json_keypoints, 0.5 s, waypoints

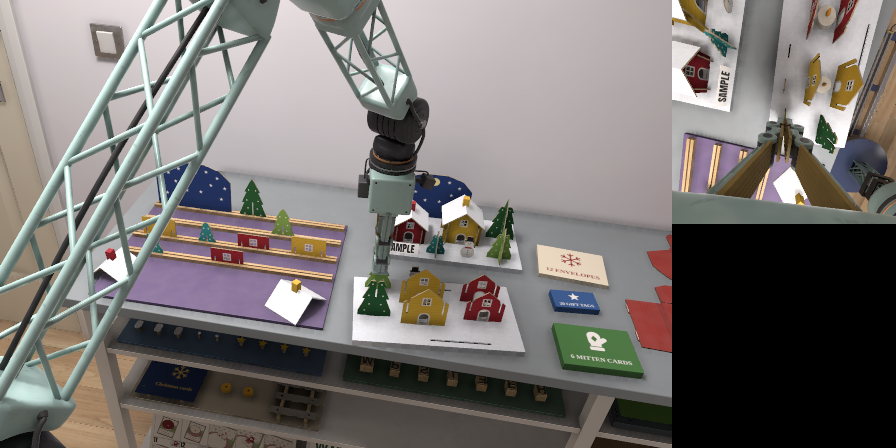R 727 -357 83, 0 0 -100, -99 -14 0, 1. Camera -255 -398 857, 81 12 -57, 18 -98 5
{"arm": {"points": [726.9, -356.7, 203.3, 737.3, -355.5, 83.3, 716.1, -358.5, 83.3]}}

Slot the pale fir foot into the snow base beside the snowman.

{"arm": {"points": [726.7, -356.5, 198.5, 742.2, -354.8, 78.4, 711.1, -359.2, 78.5]}}
